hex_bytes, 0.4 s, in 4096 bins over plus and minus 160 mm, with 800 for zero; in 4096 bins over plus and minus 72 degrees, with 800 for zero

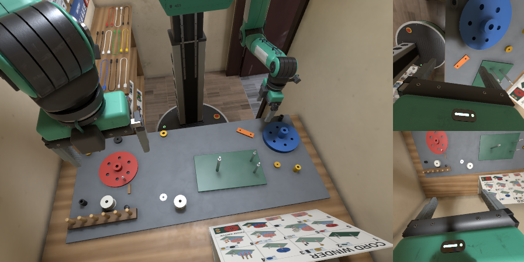R -152 340 182, 0 100 0, 97 0 25, 110. L 288 706 587, -8 99 -7, 11 -6 -99, 110. Base. Camera 851, 0 83 56, 100 0 0

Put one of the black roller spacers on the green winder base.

8018047FF80080080000097962485384A875773000800800800
